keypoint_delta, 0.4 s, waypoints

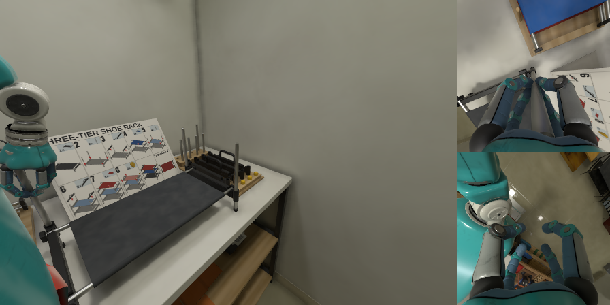R 117 -273 -416, 13 98 -14, -68 -1 -73, 40, tips 0 -27 123, 27 0 123, 0 27 123, -27 0 123. L -469 246 340, -27 96 -10, -92 -22 32, 6, tips 0 12 122, 9 0 121, 0 -7 120, -9 0 121. Base. Head 43 23. Camera 437, 0 39 92, 100 0 0

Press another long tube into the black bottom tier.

R500500500503500504497500497i500500500m500500500r500500500 L500510499506500499495498502t500462459i459501444m501537461r541501447 B500500500 E499500
